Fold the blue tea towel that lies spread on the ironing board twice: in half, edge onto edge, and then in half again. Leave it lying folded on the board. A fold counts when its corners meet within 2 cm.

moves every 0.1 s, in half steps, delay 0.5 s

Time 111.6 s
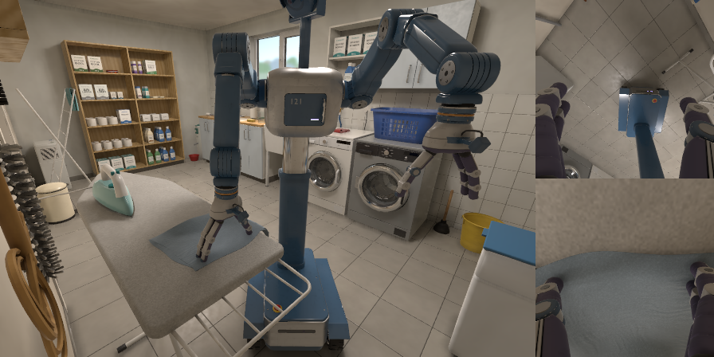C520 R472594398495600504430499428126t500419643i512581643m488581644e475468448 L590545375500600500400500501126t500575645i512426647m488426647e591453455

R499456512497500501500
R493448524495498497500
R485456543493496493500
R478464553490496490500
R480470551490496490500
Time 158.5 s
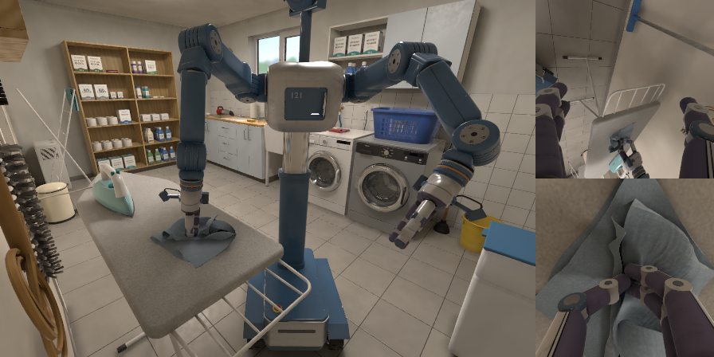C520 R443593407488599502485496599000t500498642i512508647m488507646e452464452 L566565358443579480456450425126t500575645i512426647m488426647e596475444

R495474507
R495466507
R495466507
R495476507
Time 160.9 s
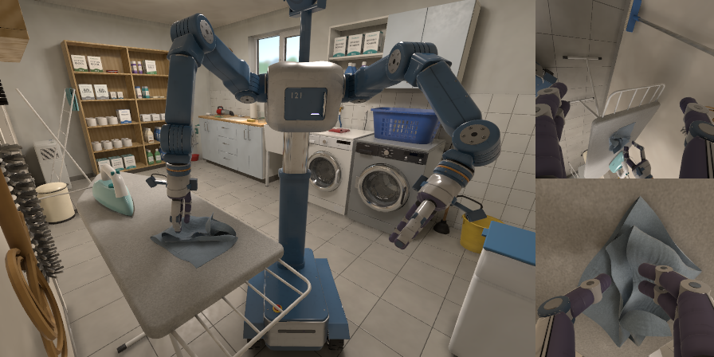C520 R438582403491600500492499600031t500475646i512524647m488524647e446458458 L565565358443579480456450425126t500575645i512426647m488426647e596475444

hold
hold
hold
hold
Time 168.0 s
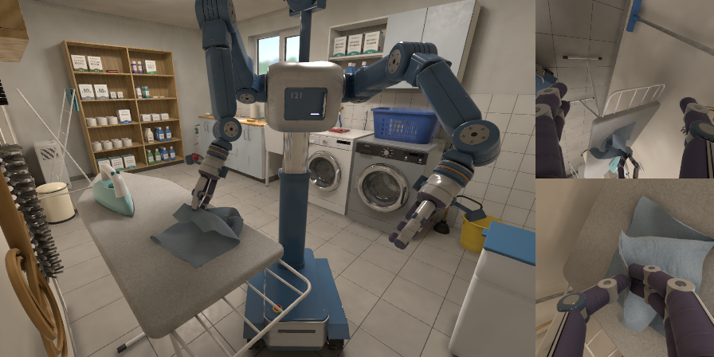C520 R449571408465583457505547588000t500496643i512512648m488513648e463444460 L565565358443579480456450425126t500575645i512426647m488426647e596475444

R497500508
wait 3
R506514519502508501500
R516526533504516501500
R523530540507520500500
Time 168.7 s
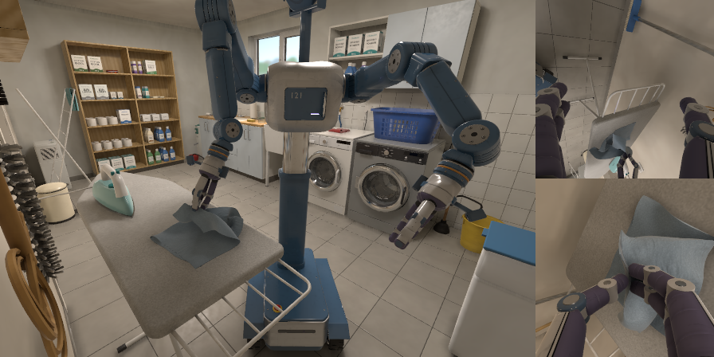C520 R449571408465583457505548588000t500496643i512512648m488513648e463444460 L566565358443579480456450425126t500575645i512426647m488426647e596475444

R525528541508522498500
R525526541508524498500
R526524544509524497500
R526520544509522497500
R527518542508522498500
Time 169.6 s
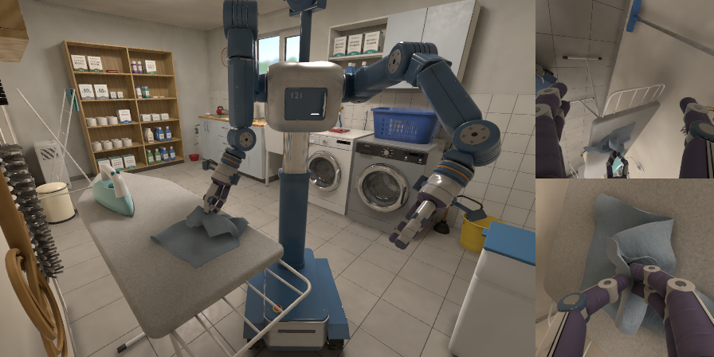C520 R456580418458587473527540588000t500496643i512512648m488513648e485449456 L566565358443579480456450425126t500575645i512426647m488426647e596475444

hold
hold
R500500507
hold
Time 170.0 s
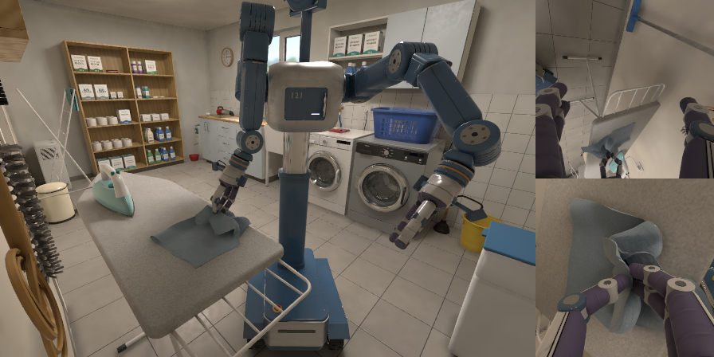C520 R460582422457588480534537587000t500496643i512512648m488513648e491450456 L566565358443579480456450425126t500575645i512426647m488426647e596475444

hold
hold
R504504515506498495500
R509508523512494489500
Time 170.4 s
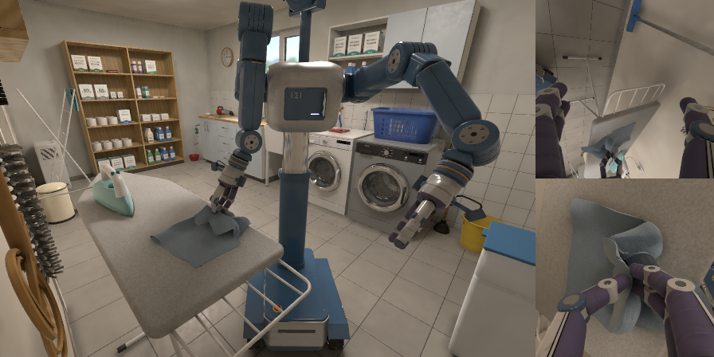C520 R460582422457588480534537587000t500496643i512512648m488513648e490450456 L566565358443579480456450425126t500575645i512426647m488426647e596475444

R511510527516492487500
R510512528517492485500
R509514526517494485500
R509516526517494485500
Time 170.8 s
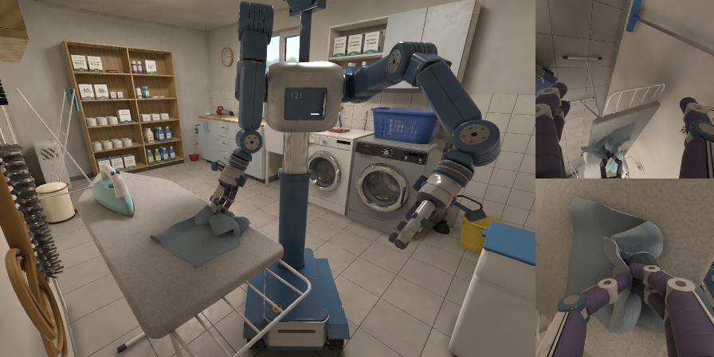C520 R460582422457588480534536587000t500496643i512512648m488513648e490450456 L565565358443579480456450425126t500575645i512426647m488426647e596475444

R509516523517494485500
R505514521516494487500
R503510517
R498506513502498497500
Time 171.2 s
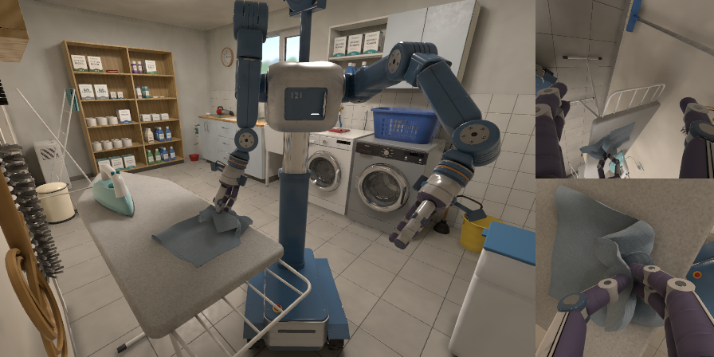C520 R463583426467594489532522592000t500496643i512512648m488513648e485449456 L566565358443579480456450425126t500575645i512426647m488426647e596475444

R496502509
hold
hold
hold
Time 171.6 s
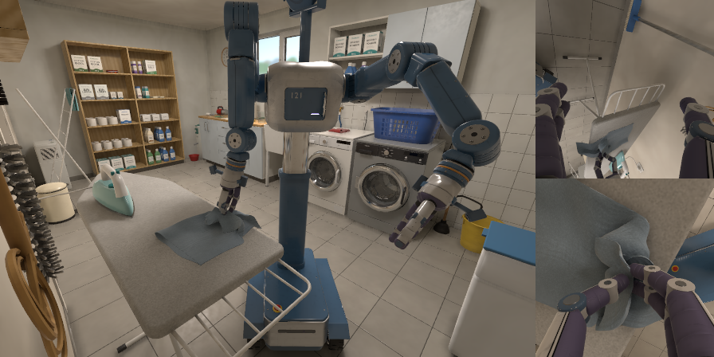C520 R465586429476597500531508595000t500496643i512512648m488513648e480450455 L566565358443579480456450425126t500575645i512426647m488426647e596475444

Rt500482503i500507499m500506499
Rt500466503i500522498m500520498
Rt500462501i500525498m500527497
Rt500477500i500518499m500519499
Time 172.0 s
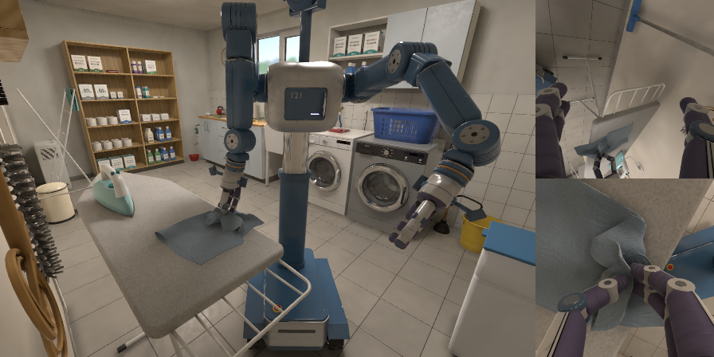C520 R466586429477597500530507595000t500496643i512512648m488513648e480450455 L566565358443579480456450425126t500575645i512426647m488426647e596475444

Rt500494499i500508500m500508500
Rt500503501
Ri500500501
hold
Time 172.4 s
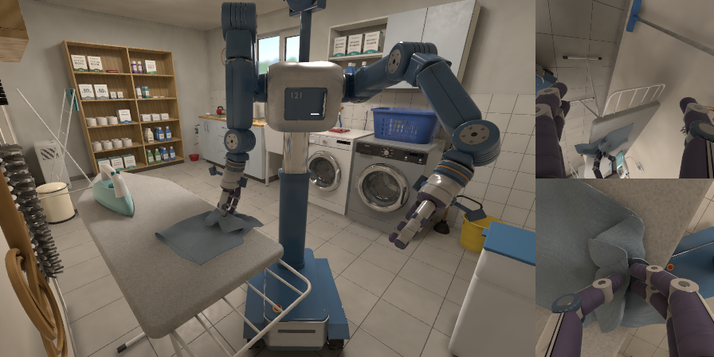C520 R466586429477597500530507595030t500476646i512522647m488522647e480450455 L566565358443579480456450425126t500575645i512426647m488426647e596475444

Rt500501500
R494500508
R494498508
R494496508
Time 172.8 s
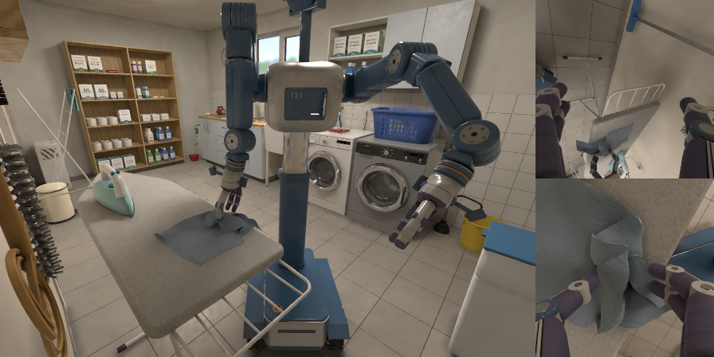C520 R466586429477597500530507595055t500463645i512535646m488535646e480450455 L566565358443579480456450425126t500575645i512426647m488426647e596475444

R494496508
R494498508
hold
hold
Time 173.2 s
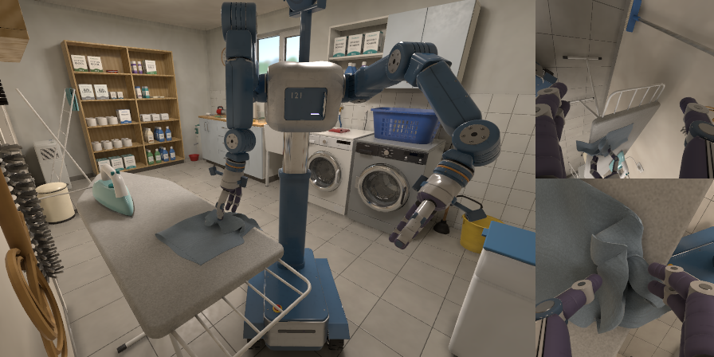C520 R466586429477597500530507595053t500465646i512535647m488535646e480450455 L566565358443579480456450425126t500575645i512426647m488426647e596475444

R494468505502496501500
R497438501506492499500
R502432482507488497500
R507452461505484496500
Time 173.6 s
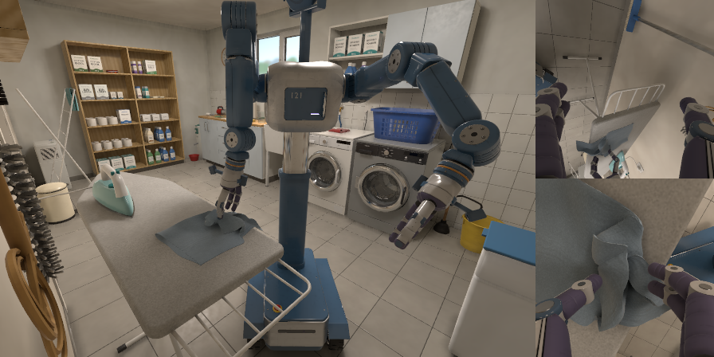C520 R466585429477597500530507595053t500465646i512535647m488535646e480449455 L566565358443579480456450425126t500575645i512426647m488426647e596475444

R510470439505480496500
R511484427505478496500
R505496421504478498500
R498504428501480498500
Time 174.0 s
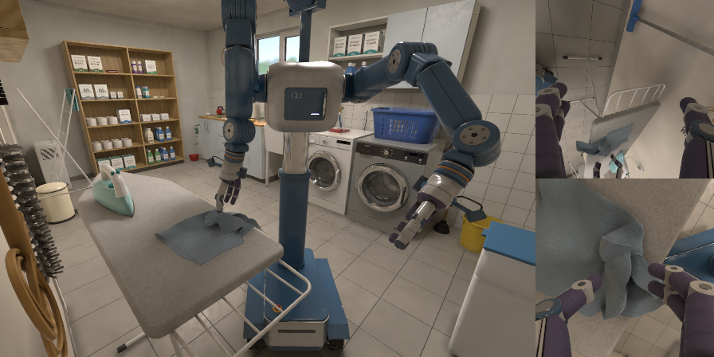C520 R466576427478598502526504597053t500465646i512535647m488535646e480442460 L566565358443579480456450425126t500575645i512426647m488426647e596475444

R495504458500488500500
hold
hold
hold
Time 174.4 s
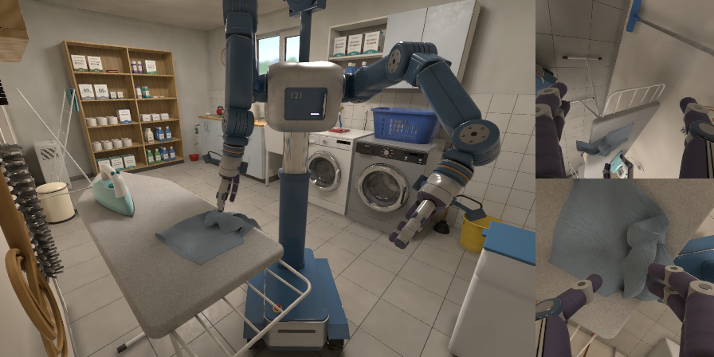C520 R468572412480598502511500599053t500465646i512535647m488535646e480444459 L566565358443579480456450425126t500575645i512426647m488426647e596475444

R489518505494508501500
R479540505489516502500
R473552508487522501500
R473552508489522502500
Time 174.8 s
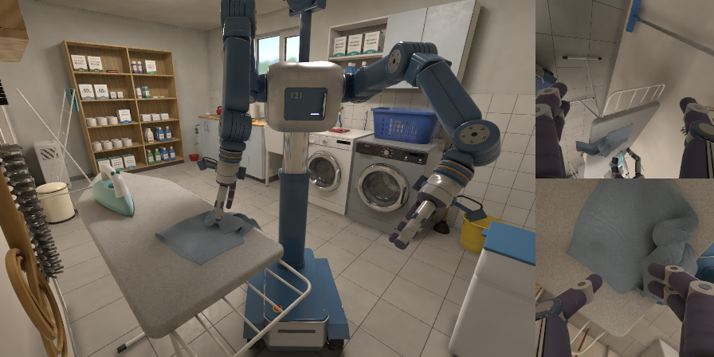C520 R467573407480598502506500600053t500465646i512535647m488535646e479447457 L565565358443579480456450425126t500575645i512426647m488426647e596475444

R479546510491518503500
R488540514493512503500
R495532514496508502500
R498526513499506502500
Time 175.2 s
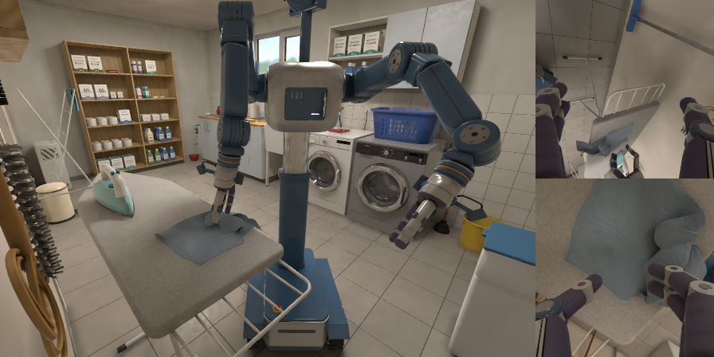C520 R464579407480598498516505599053t500465646i512535647m488535646e476451454 L566565358443579480456450425126t500575645i512426647m488426647e596475444

R499520512
R499518512
R499510509
R499504509
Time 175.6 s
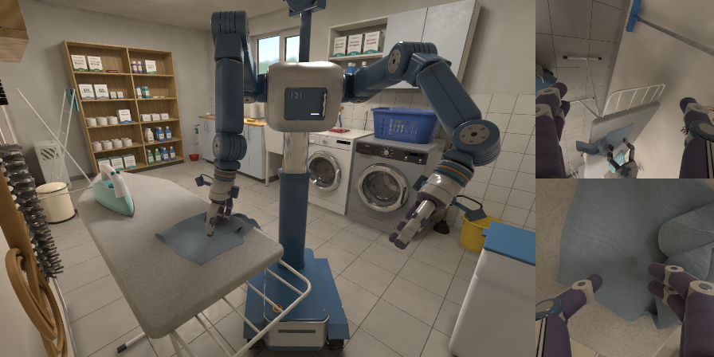C520 R462588408479598496525509596053t500465646i512535647m488535646e474457451 L566565358443579480456450425126t500575645i512426647m488426647e596475444

Rm500500501
hold
R497500505
hold
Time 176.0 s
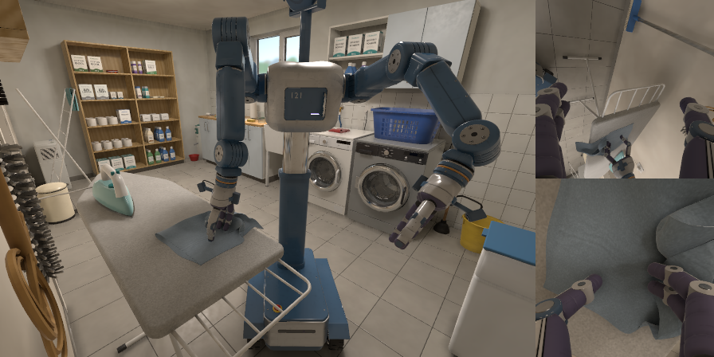C520 R462592409479598497526509596053t500465646i512534647m488535646e475460450 L566565358443579480456450425126t500575645i512426647m488426647e596475444

R495500494499498502500
R490500479499494502500
R488500468497490501500
R486502467497490501500
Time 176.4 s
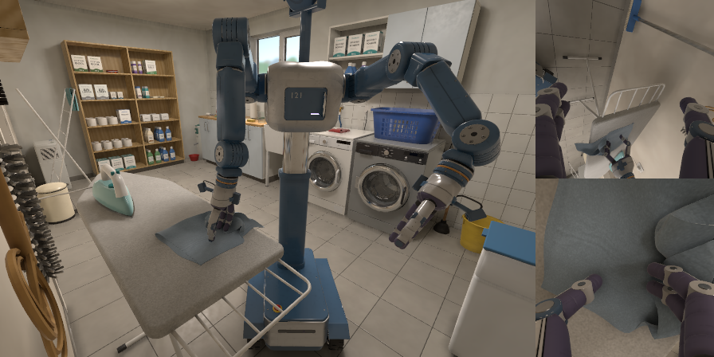C520 R462592409479598497526509596052t500465646i512534647m488533646e475460450 L566565358443579480456450425126t500575645i512426647m488426647e596475444

R488502465499490502500
R488502465499490502500m500496500
R488502465497490501500
R488500465497490501500m500493500
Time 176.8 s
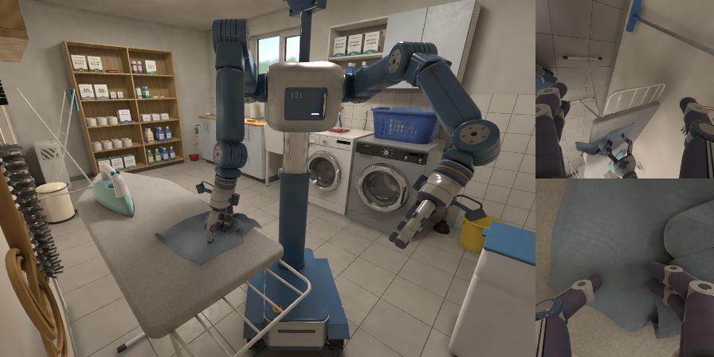C520 R461592405479598496523509597054t500465646i512534647m488537647e474461449 L566565358443579480456450425126t500575645i512426647m488426647e596475444

R490502476m500493500
R494502491m500493500
Rm500494500
Rm500494500
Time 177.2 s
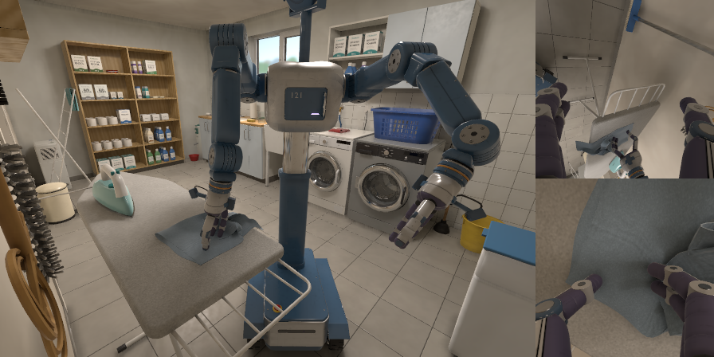C520 R459592398479598495516509598055t500465646i512534647m488539647e472464448 L566565358443579480456450425126t500575645i512426647m488426647e596475444

hold
Rm500495500
hold
R498500499m500496500
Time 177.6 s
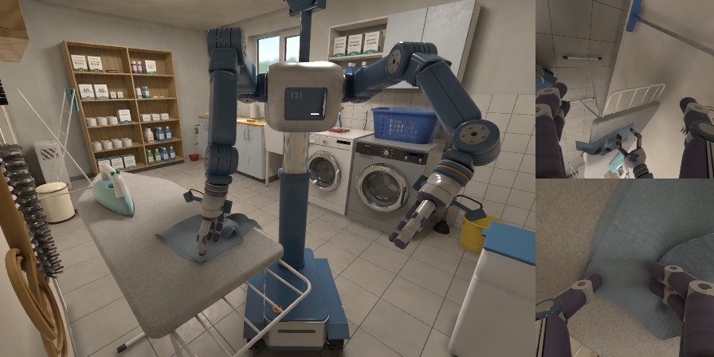C520 R458592394479598494513509599053t500465646i512534647m488535647e472466447 L566565358443579480456450425126t500575645i512426647m488426647e596475444

R495500487499496502500
R492500473498492503500m500498500
R489500466498490503500
R492500466499490502500
R492500466499490502500m500498500
R492500466498490503500
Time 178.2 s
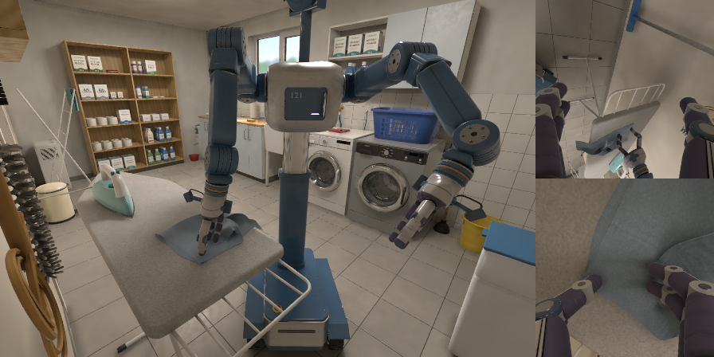C520 R458592394479598494513509599052t500465646i512534647m488533647e472466447 L566565358443579480456450425126t500575645i512426647m488426647e596475444

R491498470498490503500m500498500
R491498470498492503500
R494500474498494503500
R494498477498494503500
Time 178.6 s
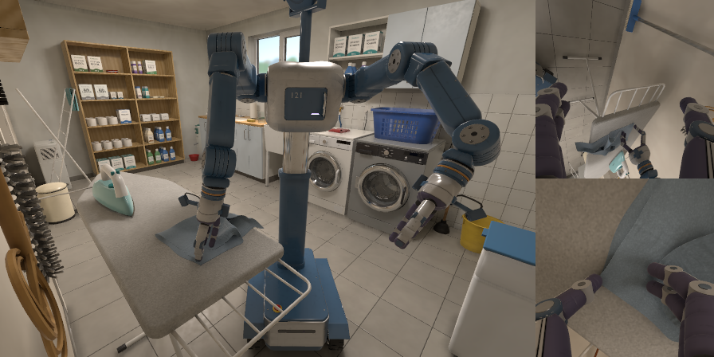C520 R457592386479597493506509599052t500465646i512534647m488533647e472471446 L566565358443579480456450425126t500575645i512426647m488426647e596475444

R495498479499494502500
R496500485499496502500
hold
hold
